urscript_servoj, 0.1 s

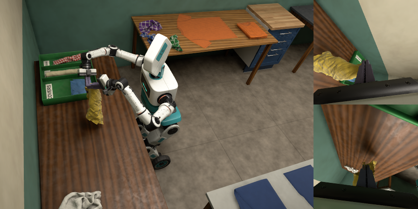R joints 96 39 -74 77 119 -75 -62, 563 -81 232, 12 69 -72, -96 -11 -27, 2. L joints 118 43 -70 87 100 -68 -77, 572 104 468, 65 -58 -49, 37 -32 87, 2. Torso joints 261. Base. Camera 690 1252 1606, -32 -59 -74, -93 34 12
servoj([1.6711, 0.6812, -1.2963, 1.3517, 2.0721, -1.3166, -1.0874]) # right
rq_move(251) # right
servoj([2.0582, 0.7420, -1.2249, 1.5181, 1.7387, -1.1930, -1.3461]) # left
rq_move(251) # left
set_torso([0.261])
set_base([0.000, 0.000, 0.0000])

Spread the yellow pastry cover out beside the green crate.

servoj([1.7432, 0.7038, -1.3101, 1.3887, 1.9784, -1.3119, -1.0380]) # right
rq_move(254) # right
servoj([2.0891, 0.7269, -1.2743, 1.5281, 1.6578, -1.2028, -1.2313]) # left
rq_move(253) # left
set_base([0.000, 0.000, -0.0005])
